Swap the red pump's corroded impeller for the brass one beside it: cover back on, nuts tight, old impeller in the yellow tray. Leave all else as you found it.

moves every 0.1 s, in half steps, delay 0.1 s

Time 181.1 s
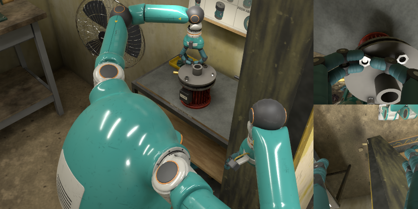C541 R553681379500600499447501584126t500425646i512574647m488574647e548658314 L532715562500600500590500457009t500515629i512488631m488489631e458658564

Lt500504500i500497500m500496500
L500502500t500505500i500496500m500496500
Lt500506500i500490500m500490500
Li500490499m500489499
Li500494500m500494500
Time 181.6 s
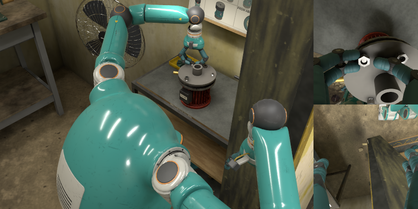C541 R554681379500600499447501585126t500425646i512574647m488574647e548659314 L533715562500600500590500457025t500522629i512479631m488480630e458659564

Li500499500
Lm500501500
Lm500501500
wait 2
L500482500
L504464499500502500500
L519456493500512500500
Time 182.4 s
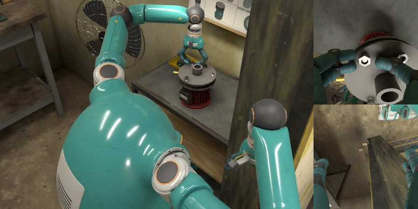C541 R554681379500600499447501584126t500425646i512574647m488574647e548658314 L532712562500600500590500457028t500523629i512478630m488478630e458657564

L535460486500524500500e540482491
L552472481500536500500
L559488478500540500500
L550498480500534500500
L535496488500524500500
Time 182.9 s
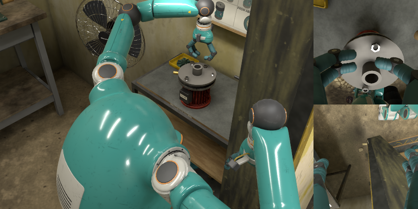C541 R554681379500600499447501585126t500425646i512574647m488574647e548658314 L544705557500600500575500434028t500523629i512478630m488478630e471656561

L517498495500514500500
hold
hold
L496518499500494500500
L494534501502490500500
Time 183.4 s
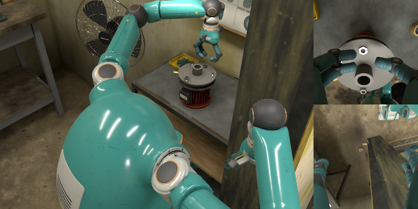C541 R554681379500600499447501584126t500425646i512574647m488574647e548658314 L547705556500600500569500428028t500523629i512478630m488478630e474656561

L494536501502490500500
L496530501500492498500
L498526500
L500520500500498500500
L500518500
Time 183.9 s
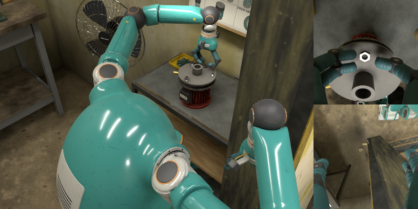C541 R554681379500600499447501585126t500425646i512574647m488574647e548658314 L546713556501600500574500433028t500523629i512478630m488478630e472659562

L500518500
hold
hold
L500502500t500496500i500504500m500504500
Li500505500m500505500
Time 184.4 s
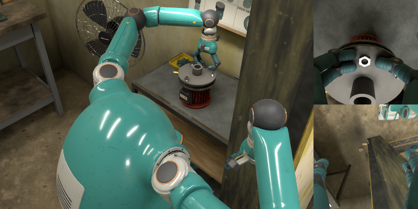C541 R554681379500600499447501585126t500425646i512574647m488574647e548658314 L546716556500600501574500433026t500522629i512479630m488479630e472660562

hold
Lt500497500i500505500m500505500
Li500504500m500505500
Lt500498501i500504501
Lt500497501i500504501m500504501
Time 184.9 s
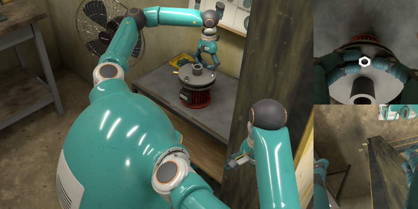C541 R554681379500600499447501585126t500425646i512574647m488574647e548658314 L546716556500600501574500433014t500517629i512486630m488486630e472660562

Lt500496500i500505500m500504500
Lt500496500i500505500m500505500
Lt500501500i500500499m500505500
Li500499500m500505500
Lm500506500
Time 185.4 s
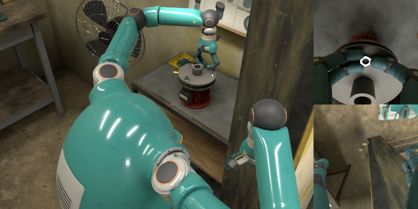C541 R553681379500600499447501584126t500425646i512574647m488574647e548658314 L546716556500600501574500433010t500517630i512488630m488491631e472660562

Lt500498500i500501500m500501500
Lt500496499i500503499m500501499
Lt500495498
Lt500495498i500504498m500502498
hold
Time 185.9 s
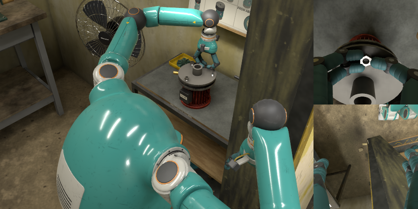C541 R554681379500600499447501585126t500425646i512574647m488574647e548658314 L546716556500600500574500433008t500515629i512488631m488491631e472660562

hold
L500496500
L500488500
L500482500t500497499m500502499
L500480500t500498499
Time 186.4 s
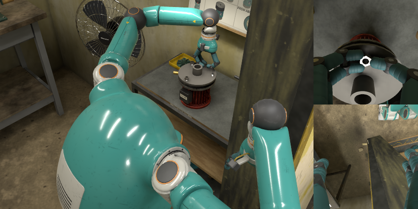C541 R554681379500600499447501585126t500425646i512574647m488574647e548658314 L546714556500600500574500433008t500515629i512488631m488491631e472659562

L500474500
L503470496500502500500
L507472481500514500500i500503498
L514478464500528500500
L519488452500538500500
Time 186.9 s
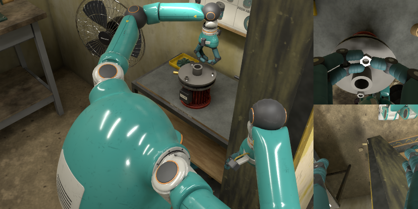C541 R553681379500600499447501585126t500425646i512574647m488574647e548658314 L548707552501600501567500425009t500515629i512489631m488491631e474657561

L521496451500540502500e526490488
L518500456500536502500e522492490
L514500464500530500500
L508500479498518500500
hold
